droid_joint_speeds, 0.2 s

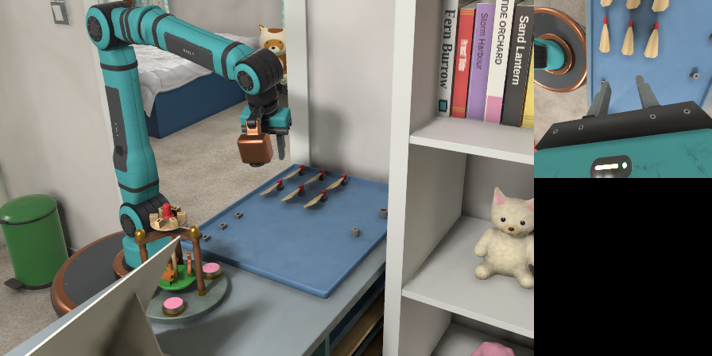R joints 11 -6 107 13 86 62, 568 -47 960, -7 25 -97, 96 26 -1, 44. Camera 1266 -1148 1494, -49 76 -42, 85 52 -6

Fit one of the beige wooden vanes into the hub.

[-0.37, -0.05, 0.32, 0.29, -0.49, 0.79, 0.60]
